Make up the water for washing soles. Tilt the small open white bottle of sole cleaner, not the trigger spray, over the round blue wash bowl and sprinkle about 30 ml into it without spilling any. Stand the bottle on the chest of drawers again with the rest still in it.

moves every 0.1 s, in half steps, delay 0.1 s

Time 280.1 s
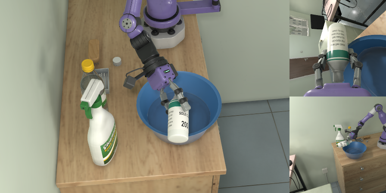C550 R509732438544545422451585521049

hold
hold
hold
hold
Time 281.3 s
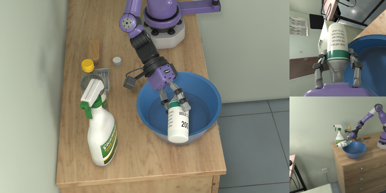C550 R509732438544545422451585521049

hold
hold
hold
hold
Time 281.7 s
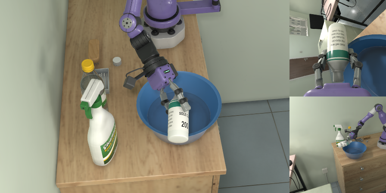C550 R509732438544545422451585521049

hold
hold
hold
hold
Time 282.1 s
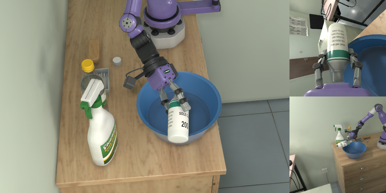C550 R509732438544545422451585521049

hold
hold
hold
hold
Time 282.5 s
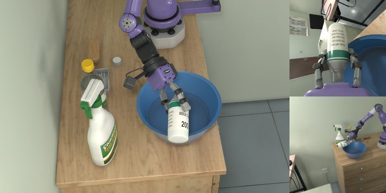C550 R509732438544545422451585521049

hold
hold
hold
hold
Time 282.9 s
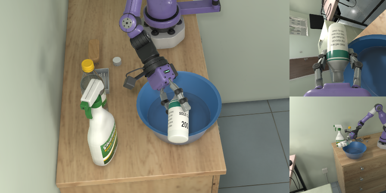C550 R509732438544545422451585521049

hold
hold
hold
R498496501512500498500
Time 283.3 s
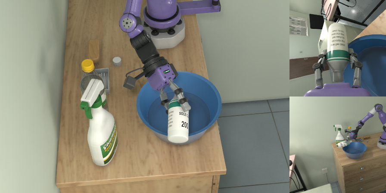C550 R509732438544545422451585521049

R500492504524500498500
R511488519531496499500
R523486537535490497500
R538484564537484497500
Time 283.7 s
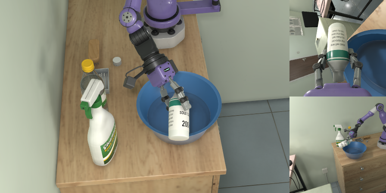C550 R511730441546558433452580536049

R549482587538480499500
R556482604538476499500
R557484610537474500500
R556486613534472504500
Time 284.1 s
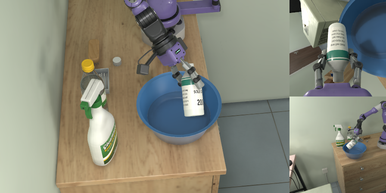C550 R521726460555573460446568549049

R554488612534472504500
R543494602535472506500
R530504591537472509500
R513516573538474511500
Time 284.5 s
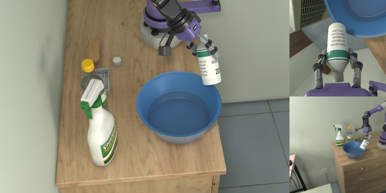C550 R531724483556582491433552553049

R499524556539478513500
R486534540541486516500
R475544530540492519500
R470550519538496518500
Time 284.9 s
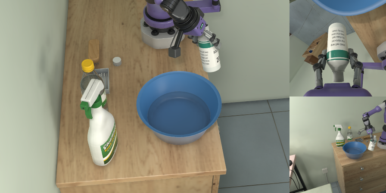C550 R530731494545586523421527555049

R468550513535498517500
R474548510528502517500
R481546506518504513500
R490540503510502506500
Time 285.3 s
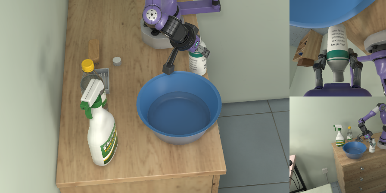C550 R524742497535583544419503559049

R497532502
R500526500
R499518498
R500512500
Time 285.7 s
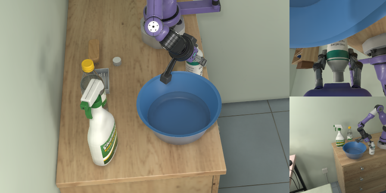C550 R523749497534582546420500559049

R502508499
R502504499
hold
hold
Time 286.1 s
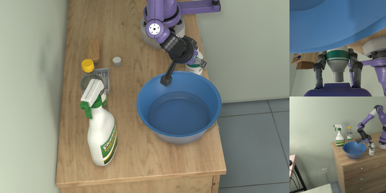C550 R523750498534582546419500559049

R500502500500500500533
hold
hold
hold
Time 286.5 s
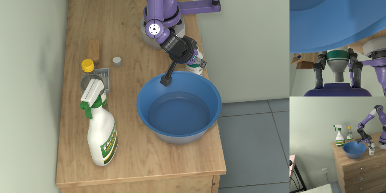C550 R523750498534582546419500559055

hold
hold
R497490495
R490474487
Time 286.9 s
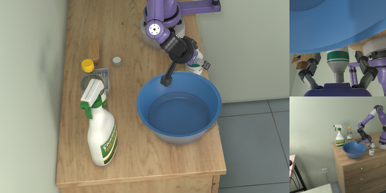C550 R523750497534582546419500559082

R485458485500506500500
R482450487500518500500
R482452489500526500500
R487462493500532500500
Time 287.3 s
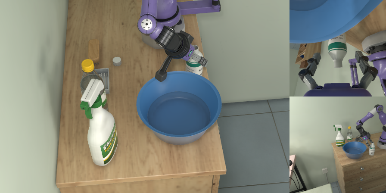C550 R519741494538582542425501566082

R492472498502534499500
R495474498502534499500
R495474498502534499500
R494476501500534500500
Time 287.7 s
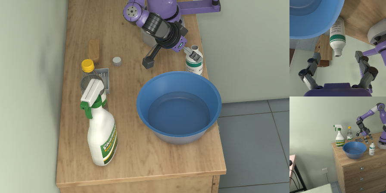C550 R518734494548582532444501583082

R494474501501534502500
R495470503500534500500
R494468506502530499500
R494464506502524499500
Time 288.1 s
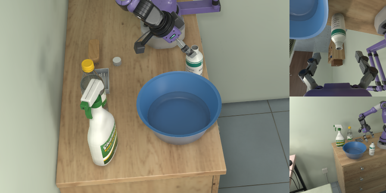C550 R516728494554582518468501595082

R496472505500514500500
R497488504
hold
hold
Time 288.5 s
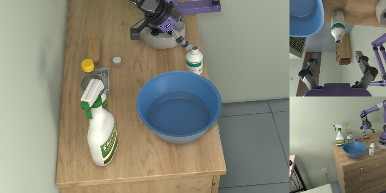C550 R515723495556582513477501597082

hold
hold
hold
hold
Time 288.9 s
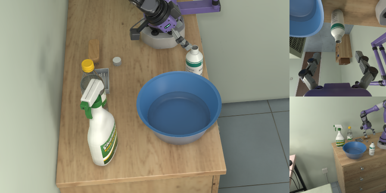C550 R515723495556582513476500597082

hold
hold
hold
hold
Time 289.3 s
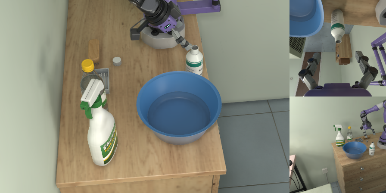C550 R515723495556582513476500597082

hold
hold
hold
hold
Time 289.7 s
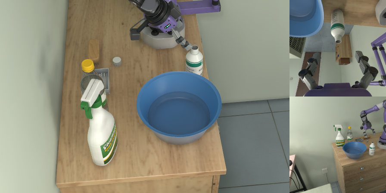C550 R515723495556582513476500597082

hold
hold
hold
hold
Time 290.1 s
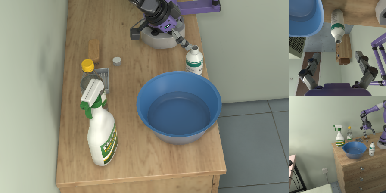C550 R515723495556582513476500597082

done
